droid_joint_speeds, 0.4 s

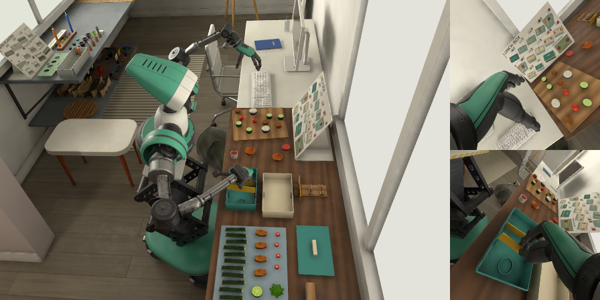R joints 59 81 -53 126 112 -67 -50, 362 -199 948, 1 0 -100, 4 100 0, 0, tips 15 40 125, 23 54 125, 7 52 126, -10 42 56, -22 42 51. L joints 84 107 -43 113 107 -82 2, 369 441 1172, 0 1 -100, -98 18 0, 96, tips 15 12 123, 21 -106 124, 4 -106 125, -13 -107 122, -28 -104 102. Torso joints 243. Base. Camera 475 -1284 2214, -11 72 -69, 99 9 -7

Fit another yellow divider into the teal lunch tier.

[-0.07, 0.06, 0.01, 0.03, 0.09, 0.12, -0.38, 1.00, -0.003, -0.001, 0.000, 0.001, 0.003, 0.002, 0.000, -0.003, -0.001, 0.000, 0.000, 0.000, 0.000, 0.000, 0.000, 0.00, 0.00, 0.00, 0.00, 0.00, 0.00, 0.00, 0.00, 0.000, 0.000, 0.000, 0.000, 0.000, 0.000, 0.000, 0.000, 0.000, 0.000, 0.000, 0.000, 0.000, 0.000, 0.000, 0.000, 0.000, 0.000, 0.000]
